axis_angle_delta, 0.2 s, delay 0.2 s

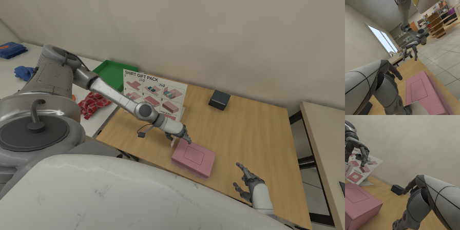R 279 -220 132, 53 35 -77, 79 12 60, 52, tips 11 4 134, 16 97 136, 7 47 80, -11 44 72. L 328 62 163, -1 -35 -94, -9 93 -35, 53, tips 11 -1 130, 16 -93 134, 7 -47 80, -11 -43 71. Base. Head 21 56. Camera 119 26 706, 52 20 -83, 36 -93 0

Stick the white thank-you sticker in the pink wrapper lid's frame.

right position: 0.0 0.0 0.0; rotation: -0.04 -0.22 -0.98 0.1; gripper: 5.1; thumb: 0.0 0.0 0.0; index: 0.0 0.0 0.0; middle: 0.0 0.0 0.0; ring: 0.0 0.0 0.0
left position: 0.3 3.5 2.4; rotation: -1.00 0.08 -0.03 10.1; gripper: 5.7; thumb: 0.0 0.3 0.0; index: 0.0 0.1 0.0; middle: 0.0 0.0 0.0; ring: 0.0 0.0 0.0
base: 0.0 0.0 0.0
